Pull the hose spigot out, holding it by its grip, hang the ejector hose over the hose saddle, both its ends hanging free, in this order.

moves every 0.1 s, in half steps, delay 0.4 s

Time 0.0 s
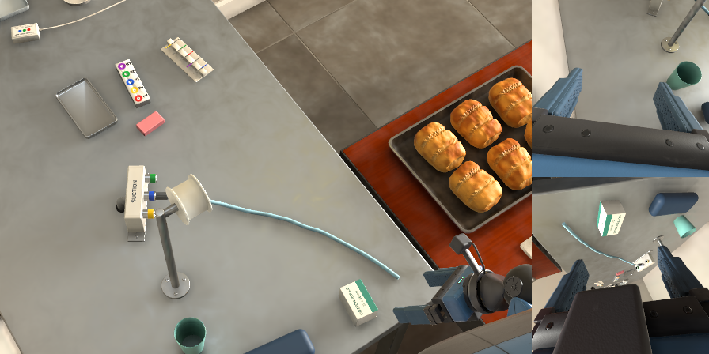C561 R567863392437574524439473425094e605831298 L436862355479565573597507521094e515832269

hold
B503500500
B510500500
B519500500
B527500500
B531500500
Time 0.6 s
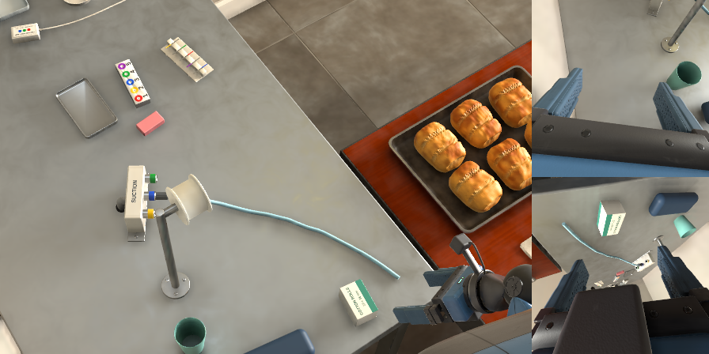C561 R567863392437574524439473425094e604831299 L436862355479565573597508521094e515832269

B531500499
B527500499
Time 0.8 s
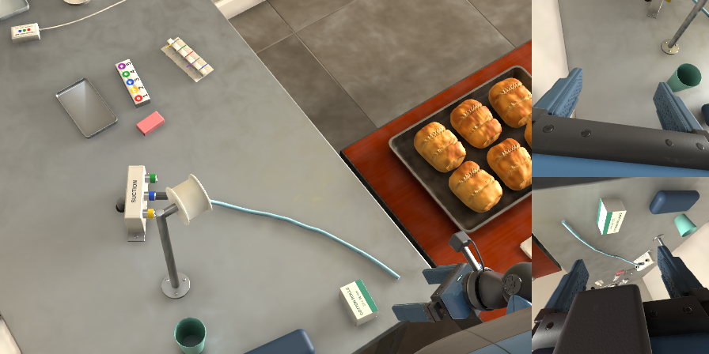C561 R566863394437574524439473425094e603831302 L435862358479564574597508521094e514832273

B520500500
B511500500
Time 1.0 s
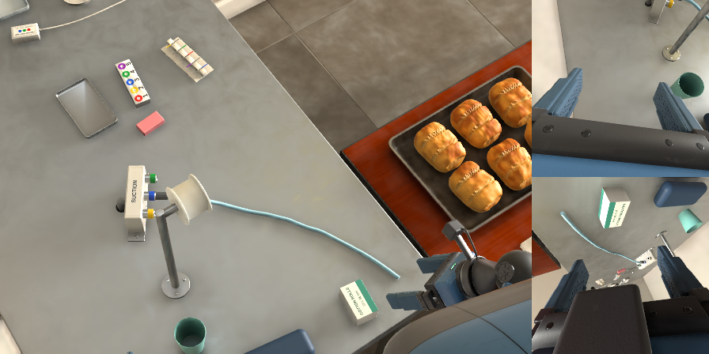C561 R563863402437574524439473425094e600831309 L432862365479565573597508521094e511832279

hold
hold
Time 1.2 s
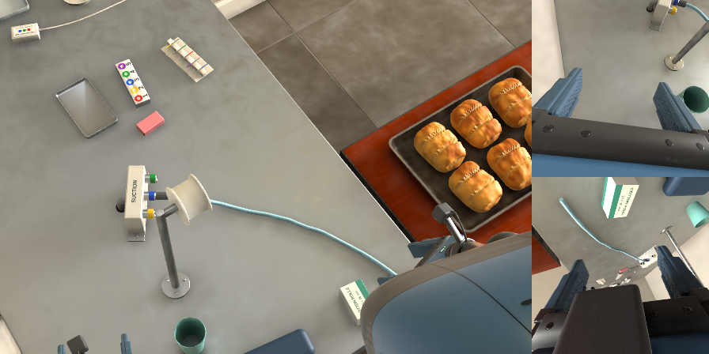C561 R560864409438574524439473425094e598831315 L429863372479565573598507521094e508832285

hold
hold
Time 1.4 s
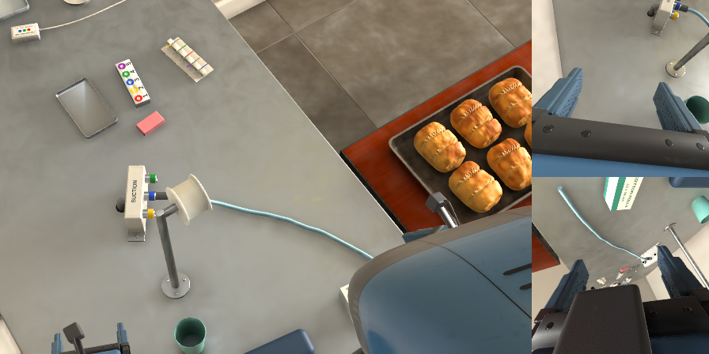C561 R559864411438574524439473425094e597831317 L428863375479565573598507521094e507832288

hold
R487500509510488496500 L501488504
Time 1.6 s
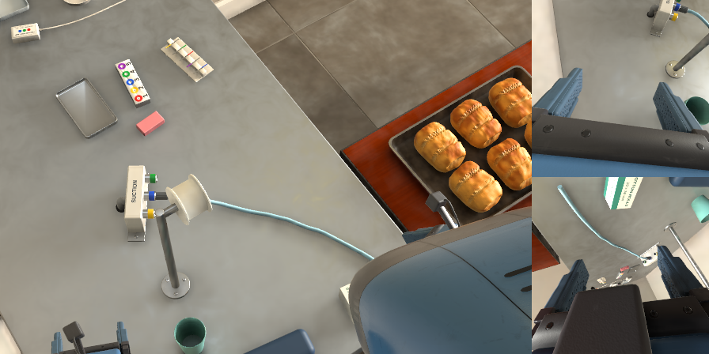C561 R559863410437574524439473425094e597831317 L428862373479565574598508521094e507832288

R472496514522474491492 L506474503
R458492519535460485500 L508468500
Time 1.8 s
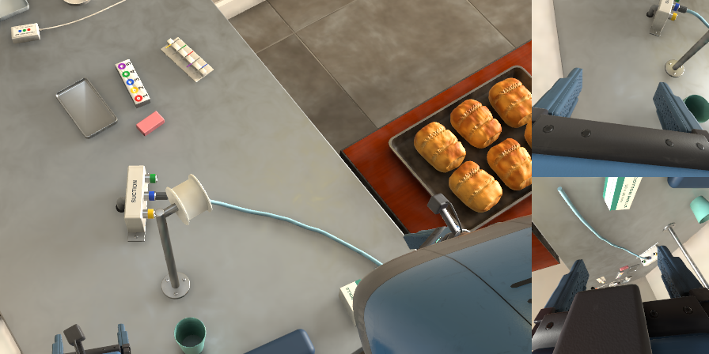C561 R560863410437574524439473425094e597831317 L428862373479565574598508521094e507832287

R446490524545448481487 L508468500
R440490529551442479500 L507470502
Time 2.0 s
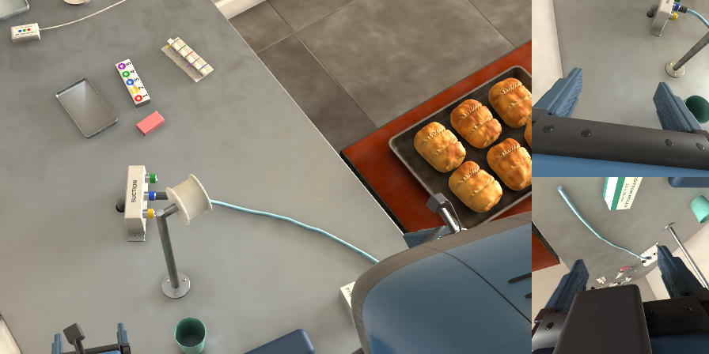C561 R558863411437574524442476422094e597831318 L428861374479565573598508521094e507832288

R439490534552440480488 L507470505
R437490535552440480500 L505470506
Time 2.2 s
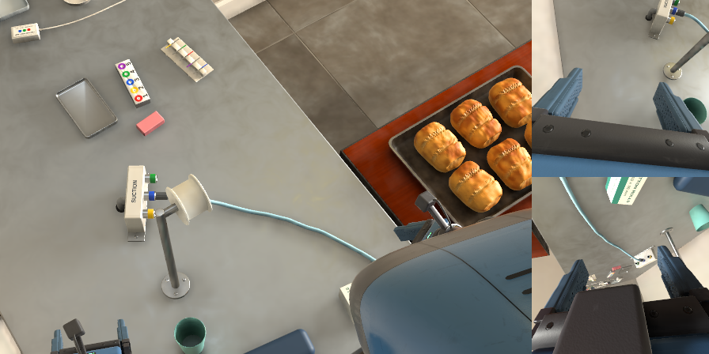C561 R554863413438575524453490412094e598831320 L429858374479565573598508521094e507832287

R436488533552440477495 L507472505
R436488531552440477500 L507470502
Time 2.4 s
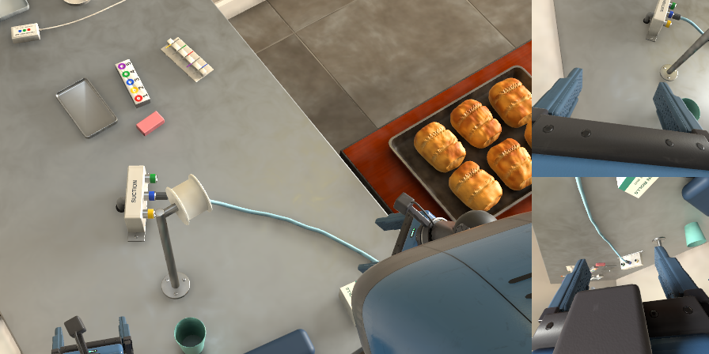C561 R545861417439575525480516403075e599832325 L430854374479565573597508521094e507832287

R439490531551440479494 L507468502
R439490531549440477500 L506470503
